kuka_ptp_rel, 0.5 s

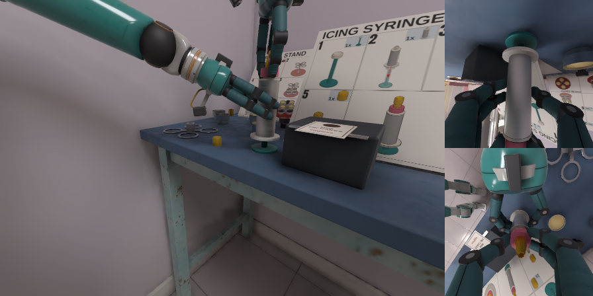R joints 126 30 -71 62 98 -100 48, 569 23 164, -1 -1 -100, 98 22 -1, 25, tips 0 -20 145, 12 21 146, -12 21 146. L joints 113 69 -98 101 -16 20 13, 571 25 91, 22 -85 -48, 97 25 0, 34, tips 0 26 145, 12 -25 146, -12 -24 146. Torso joints 389. Base. Camera 187 22 135, 92 23 -33, 24 -97 0

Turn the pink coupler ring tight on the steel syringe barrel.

R: PTP_REL {A1 -0.42, A2 -0.01, A3 0.81, A4 0.28, A5 -0.79, A6 -0.24, A7 -7.83}
R: GRIP(9.8)
L: PTP_REL {A1 -0.10, A2 -0.05, A3 0.12, A4 -0.22, A5 0.04, A6 0.42, A7 -0.12}
L: GRIP(19.0)
